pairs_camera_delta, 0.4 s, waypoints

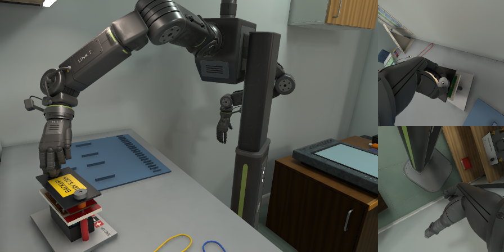R 216 51 1427, 29 61 74, -47 76 -44, 81, tips 13 -10 103, 18 89 104, 3 90 105, -11 90 102, -24 88 86. L -321 101 611, -6 91 40, -17 -41 90, 16, tips 9 -25 104, 20 -54 105, 6 -54 105, -8 -33 50, -17 -33 46. Base. Camera 1285, 3 -95 -31

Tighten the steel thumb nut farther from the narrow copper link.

R: position x=+0 y=+0 z=+0 thumb thumb_x=+0 thumb_y=+0 thumb_z=+0 | L: position x=+0 y=+1 z=+0 rotation rx=+0.1 ry=+1.0 rz=+0.1 grip=-15 thumb thumb_x=+9 thumb_y=-29 thumb_z=-13 index index_x=-2 index_y=+13 index_z=-5 middle middle_x=-2 middle_y=+14 middle_z=-7 ring ring_x=-1 ring_y=+0 ring_z=-2 little little_x=+0 little_y=+0 little_z=-1 | base forward=+0 left=+0 turn_left=+0.0
